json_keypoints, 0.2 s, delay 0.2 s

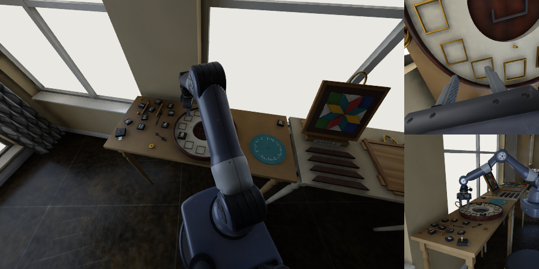R 658 2 71, 0 0 -100, -90 43 0, 54. Base. Camera 10 131 734, 56 -18 -81, -30 -95 0
{"arm": {"points": [657.3, 2.6, 190.6, 690.9, -13.5, 70.8, 624.4, 18.4, 70.5]}, "base": [0.0, 0.0, 0.000]}

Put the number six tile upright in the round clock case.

{"arm": {"points": [721.5, 93.0, 177.9, 755.4, 78.6, 57.9, 688.1, 108.7, 57.9]}}
